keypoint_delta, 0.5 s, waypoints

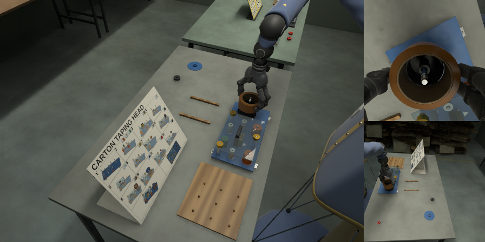R 323 796 894, -1 100 -1, 60 0 -80, 95, tips 0 -60 177, 15 58 178, -15 58 178. Base. Camera 903, 0 73 69, 100 0 0

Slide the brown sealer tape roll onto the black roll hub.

R500540500508501488490501512t500520499i500485500m500485500 B500500500
